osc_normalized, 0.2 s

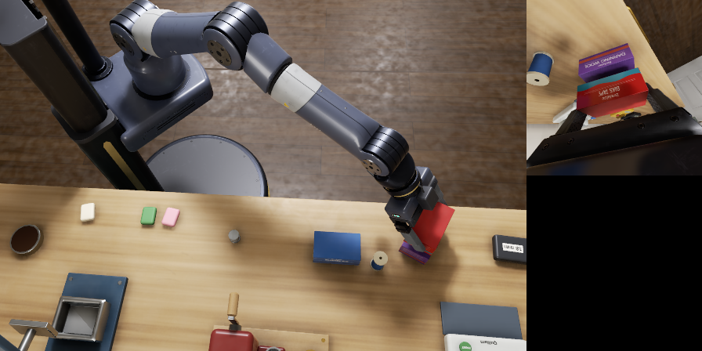R 242 -767 91, 18 -57 -80, 96 30 1, 98. Camera -167 -838 934, 24 40 -88, 77 -64 -8

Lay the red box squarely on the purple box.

[-0.001, -0.004, -0.071, 0.000, 0.000, 0.000, -0.72]
